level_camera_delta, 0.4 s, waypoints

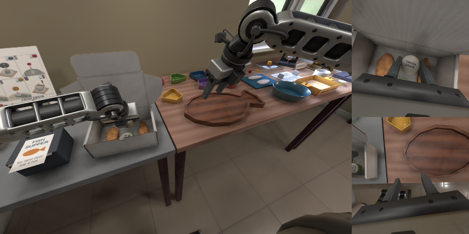R 123 227 376, -18 94 29, 85 0 52, 54. L -195 356 375, -14 83 54, 97 0 26, 44. Base. Camera 410, 0 67 74, 100 0 0

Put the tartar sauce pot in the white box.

R500500500 L500526500501498501497
